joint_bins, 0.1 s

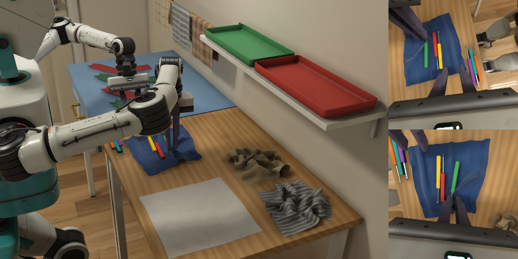R joints 103 12 -98 78 -76 88 -16, 494 -24 822, -1 0 -100, 99 -16 -1, 12. L joints 105 49 -98 112 -67 71 -34, 413 113 837, -3 -37 -93, -100 6 0, 32. Torso joints 198. Base. Camera 96 -1138 1554, 34 80 -50, 92 -39 0

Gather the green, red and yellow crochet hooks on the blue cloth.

128 128 128 128 128 128 128 24 124 128 130 121 131 126 120 56 128 128 128 128
